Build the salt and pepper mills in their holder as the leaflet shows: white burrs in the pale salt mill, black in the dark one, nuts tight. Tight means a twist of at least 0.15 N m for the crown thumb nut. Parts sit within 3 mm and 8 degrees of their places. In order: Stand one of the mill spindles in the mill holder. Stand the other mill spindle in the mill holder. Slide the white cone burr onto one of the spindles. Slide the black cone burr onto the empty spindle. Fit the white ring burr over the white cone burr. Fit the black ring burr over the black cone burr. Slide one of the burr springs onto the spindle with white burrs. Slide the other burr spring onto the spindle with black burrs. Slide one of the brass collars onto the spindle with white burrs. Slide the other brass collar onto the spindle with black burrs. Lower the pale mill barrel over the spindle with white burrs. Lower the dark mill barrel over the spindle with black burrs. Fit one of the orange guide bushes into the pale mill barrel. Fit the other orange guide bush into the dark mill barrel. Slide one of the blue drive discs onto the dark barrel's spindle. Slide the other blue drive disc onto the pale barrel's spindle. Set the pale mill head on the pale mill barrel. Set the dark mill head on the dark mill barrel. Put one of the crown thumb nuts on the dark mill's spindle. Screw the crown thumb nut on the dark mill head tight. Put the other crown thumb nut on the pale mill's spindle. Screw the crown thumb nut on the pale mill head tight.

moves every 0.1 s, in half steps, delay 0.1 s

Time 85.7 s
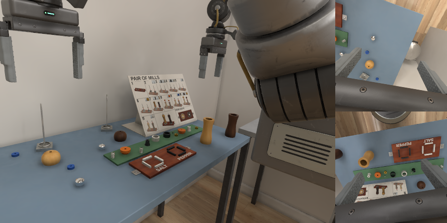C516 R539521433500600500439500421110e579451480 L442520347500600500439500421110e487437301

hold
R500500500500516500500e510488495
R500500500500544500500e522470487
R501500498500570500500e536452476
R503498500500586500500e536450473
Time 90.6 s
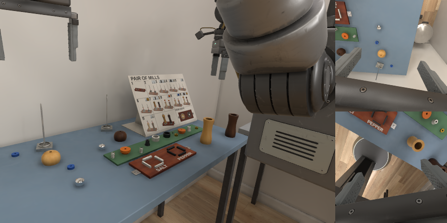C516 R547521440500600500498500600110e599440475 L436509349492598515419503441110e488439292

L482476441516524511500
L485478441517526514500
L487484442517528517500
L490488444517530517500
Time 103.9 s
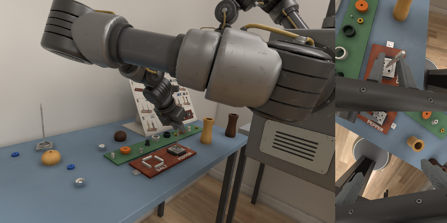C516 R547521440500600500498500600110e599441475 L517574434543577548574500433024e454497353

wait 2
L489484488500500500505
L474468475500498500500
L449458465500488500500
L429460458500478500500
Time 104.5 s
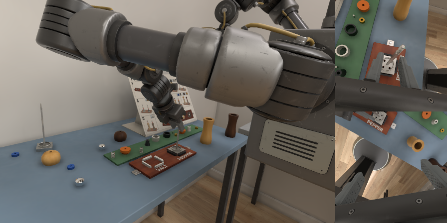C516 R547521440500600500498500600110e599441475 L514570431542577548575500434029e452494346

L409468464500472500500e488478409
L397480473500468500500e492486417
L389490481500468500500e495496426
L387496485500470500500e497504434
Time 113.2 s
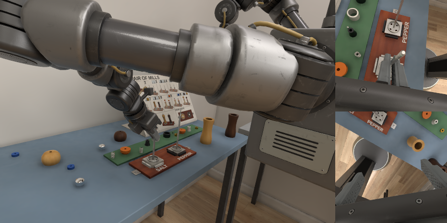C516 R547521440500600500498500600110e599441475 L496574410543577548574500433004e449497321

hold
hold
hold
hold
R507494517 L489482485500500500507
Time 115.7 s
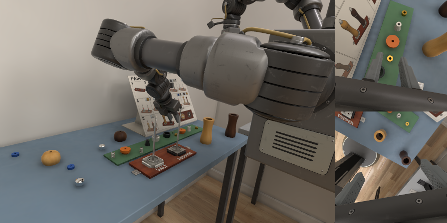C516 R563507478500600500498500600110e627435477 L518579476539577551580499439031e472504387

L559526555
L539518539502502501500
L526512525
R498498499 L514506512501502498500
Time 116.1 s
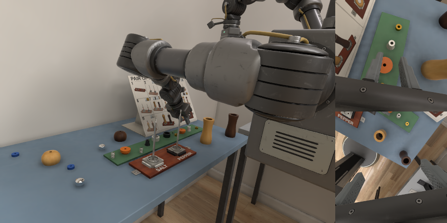C516 R563507478500600500498500600110e627435477 L528583486540577550578500438031e481508396

hold
L500500500500500500500
hold
hold
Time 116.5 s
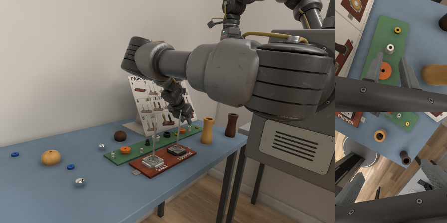C516 R563506478500600500498500600110e627435477 L529584487540577550578500437031e482508397

L515504517
L527512535
L529528542
L524538536
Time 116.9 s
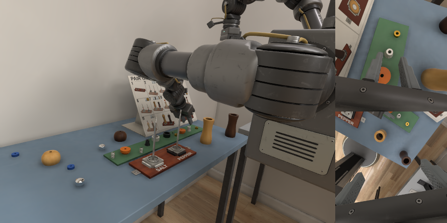C516 R563506478500600500498500600110e627435477 L533586492540577550578500437031e488511401

L515538520
L507526507
L500514500
hold
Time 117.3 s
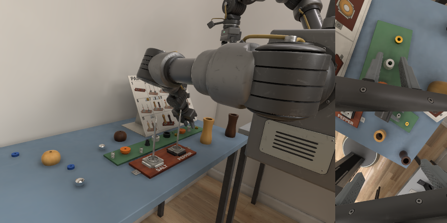C516 R563506478500600500498500600110e627435477 L536592496540577550578500437031e492516404

hold
hold
hold
L498500499500500500478
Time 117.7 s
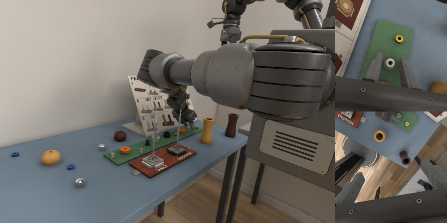C516 R563506478500600500498500600110e627435477 L535593496540577550578500437031e492516404

hold
L500500500
hold
hold
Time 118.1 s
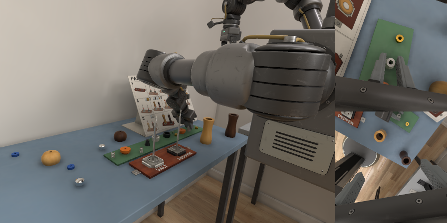C516 R563506478500600500498500600110e627435477 L535593496540577550578500437015e492516404

hold
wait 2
L499474497
L497448493
L483426476500504500500
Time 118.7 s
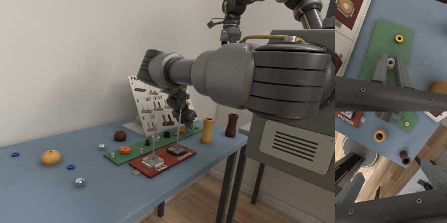C516 R563506478500600500498500600110e627435477 L535590496540577550578500438015e491512403

L470422452500508500500
L453424431500508500500
L445434418500510500500
L438446414498510499500
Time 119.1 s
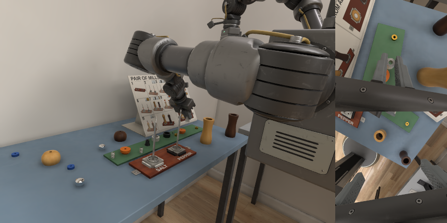C516 R563506478500600500498500600110e627435477 L528574485542577549575501434015e478500392

L437452412498510499500e433452417
L436456410498508499500e438456414
L436456410500508500500e445460411
L434460408500506500500e448464403
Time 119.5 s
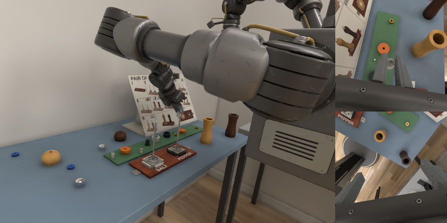C516 R563506478500600500498500600110e627434477 L516565467545577546571500430015e465491375

L433460407
L434462408498504499500
L434460408
L437460408
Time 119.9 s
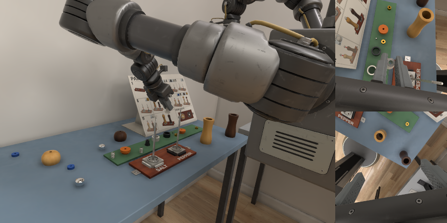C516 R563506478500600500498500600110e627434477 L502556449546577545569501428015e456485354

L439462405
L443462403498498499500
L447464400498496499500e491480387
L460470397500494500500e498484387
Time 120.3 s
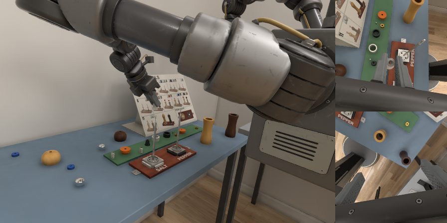C516 R563506478500600500498500600110e627435477 L490548429546576545570500429015e453481332

L475476395500494500500
L499490407500494500500
L517504422498496499500
L524510448498498499500
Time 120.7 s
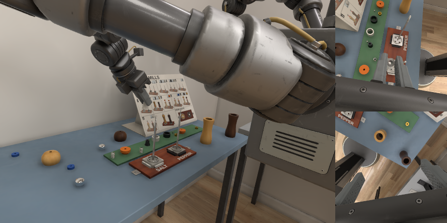C516 R563506478500600500498500600110e627434477 L487545409544576548573501432015e453482311

L520510470
hold
L505504496
hold
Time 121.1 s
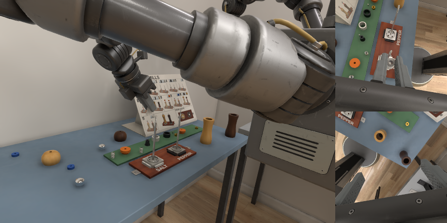C516 R563506478500600500498500600110e627434477 L490546404544576548574500432015e453483307

hold
hold
L511498515
L524500529
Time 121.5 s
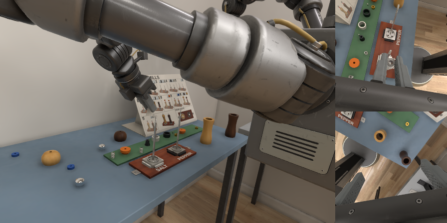C516 R563506478500600500498500600110e627434477 L491546404544576548574500432015e453483308

L527504531
L522508525
L511514512
L503524502e499504512
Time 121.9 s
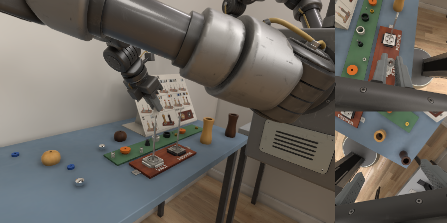C516 R563506479500600500498500600110e627434477 L495548410544577547574500432015e452483315

L499538497
L500550500
L500566500
L500580500
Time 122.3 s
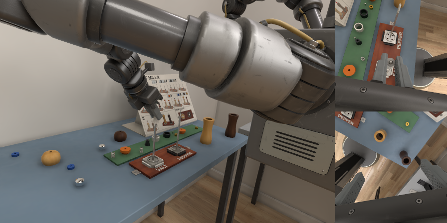C516 R563506478500600500498500600110e627434477 L495558409544576547574500432015e451488317

L500586500
L500586500
L500584500e494546520
L501580498e496544519
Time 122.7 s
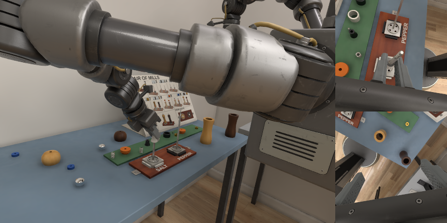C516 R562506478500600500498500600110e627434477 L495576410544576547573500432015e449498321

L501568498e497536515
L498552499e497532508
L498536499
L500526500
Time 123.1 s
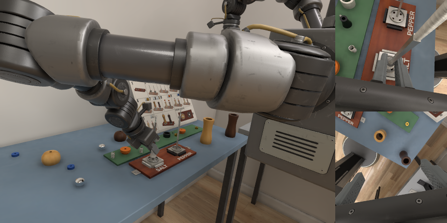C516 R563506478500600500498500600110e627434478 L495587409544576547573500432015e448505323

hold
hold
hold
L501500498
hold
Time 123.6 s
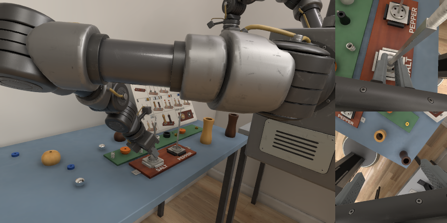C516 R563506478500600500498500600110e627434478 L495589409544576547574500432015e448506323

hold
L500500500500500500514
hold
hold
hold
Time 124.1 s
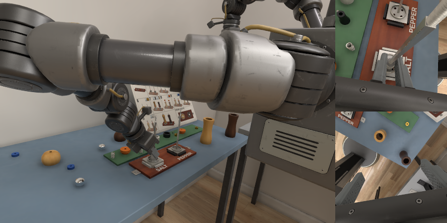C516 R563506478500600500498500600110e627434478 L495589409544576547574500432029e448506323

hold
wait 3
R491510496499492504460 L489484488
R477524491499484509460 L478468475
R454548483498476513460 L466446462
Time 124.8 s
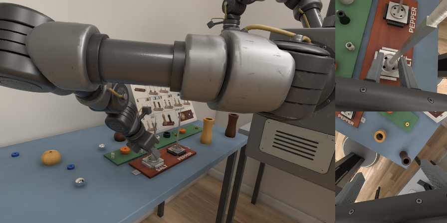C516 R561508478498600500494500600106e627436479 L494587408544576548574500432029e449504319

R435566477497472518460 L459432454
R424578472496472519460 L457422453
R420584471495474521462 L464420458
R420586471493478524500e457556538 L471428465e515462447
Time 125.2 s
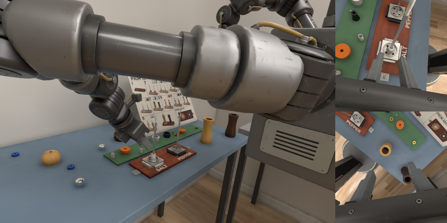C516 R548522473487599497475500597048e618445487 L486573399543576548574500433029e451497304

R424588472491484528500 L476440471e516466460
R426588470490488529500 L485456480e510480471
R426588470490490529500 L489472488
R424586469491490528500 L493488495
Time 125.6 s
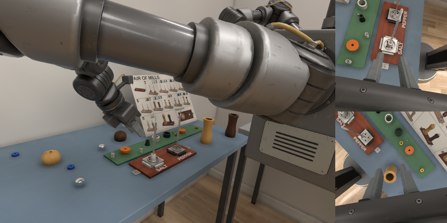C516 R532540467470595488464500593032e609458495 L481562393543576548574500432029e454492298

R422588468490486525500 L497496498
R421586467490482522500
R422584468491480520500
R423582467490476518500e439582504
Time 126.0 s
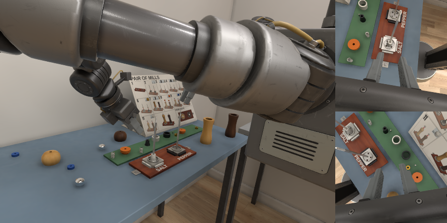C516 R516558461458588478454501589032e598476500 L481561393544576548574500432029e454492297

R423582467491472516500
R423582467493470514500
R425580468492468512500
R436566473492472512500
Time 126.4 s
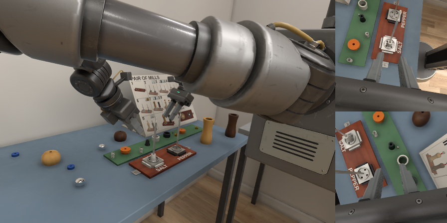C516 R501574454455582464438500578032e584493498 L481561393544576548574500432029e454492297

R450550478493476510500
R469532486494482508500
R484516491497488505500
R494506498498494503500
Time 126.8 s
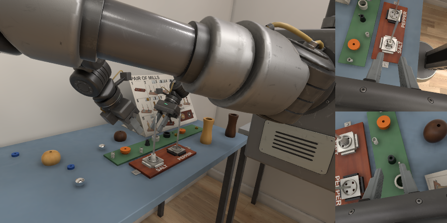C516 R491584450457577453426500567032e577502495 L480561393544576547574500432029e454492297

hold
hold
hold
R485506483
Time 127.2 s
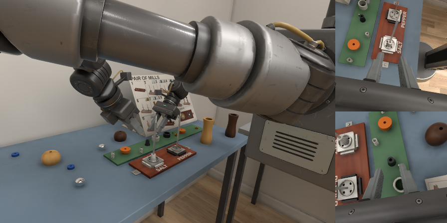C516 R491584450457577452425500566032e577502495 L481561393544576547574500432029e454492297

R472514466
R468528461
R473536469
R484536481
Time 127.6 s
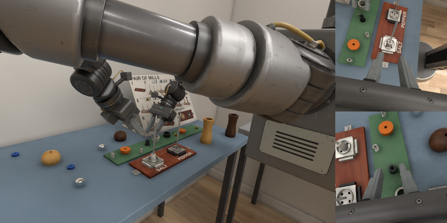C516 R486588444458577452425500566032e571507490 L480561393544576548574500432029e454492297

R495528494500500500500
R500516500
hold
hold
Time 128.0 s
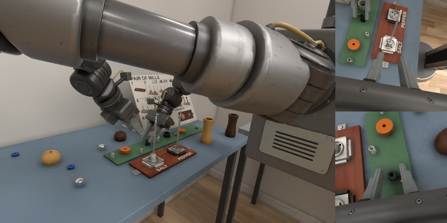C516 R484593442458577452425500566032e569510489 L481561393544576547574500432029e454492297

hold
R502498501500500500477
hold
hold
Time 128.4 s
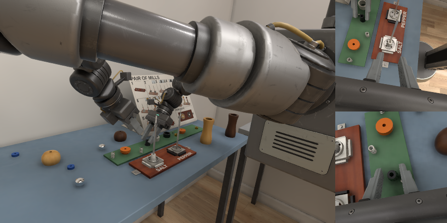C516 R485593442458577452425500566031e569509489 L481561393544576548574500432029e454492297

hold
hold
hold
hold
hold
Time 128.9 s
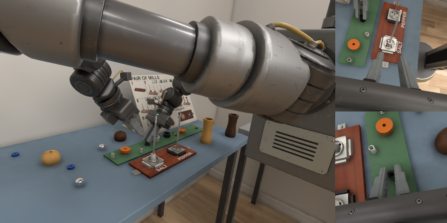C516 R485593442458577452425500566014e569509489 L481561393544576548574500432029e454492297

R501476498
R504450501
R518422505500504500500
R536408508498506499500e543430530
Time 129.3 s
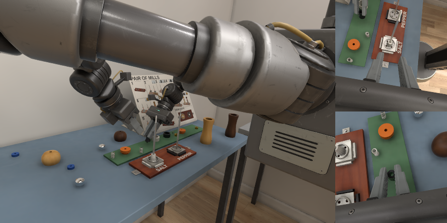C516 R486584442457577452425500567014e572503491 L480561393544576548574500432029e454492297

R557406515500506500500e562424538
R572410516500504500500e571428537
R582418515e580434536
R585420510
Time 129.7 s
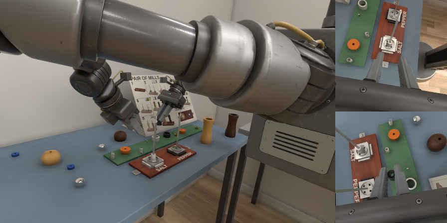C516 R499566446455577454428499570014e586488498 L481561393544576547574500432029e454492297

R584426498498496499500
R582430484498494499492
R568438469498492499500
R551450462
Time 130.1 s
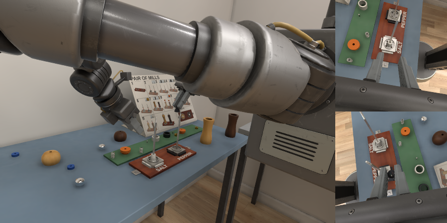C516 R516551443456576452426500567014e600478502 L481561393544576547574500432029e454492297

R532466464501496498500
R518480474
R507492486500498500500
hold
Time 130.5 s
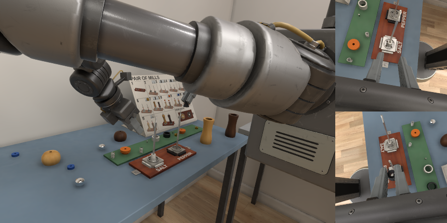C516 R520546437458577452425500566014e602475501 L481561393544576548574500432029e454492297

hold
R486498485
R474498470
R471502465e458494480
